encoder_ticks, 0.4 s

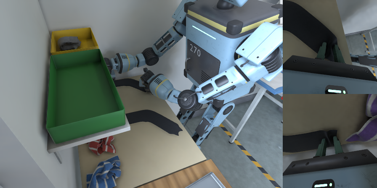R joints 45 15 -11 64 -1 -96 92, 529 -395 797, 0 -33 -94, 100 -1 0, 24. L joints 51 -13 -79 67 61 -62 134, 269 -249 798, -25 -52 -82, -91 42 0, 25. Torso joints 502. Base. Camera 669 622 1553, -29 -71 -65, -93 36 1
2562,2219,1921,2771,2040,953,3093,24,2626,1905,1149,2808,2744,1344,3568,25,502,0,0,2048

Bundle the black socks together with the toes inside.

2548,2222,1924,2791,2042,948,3094,17,2645,1899,1134,2785,2771,1356,3562,16,501,0,0,2048
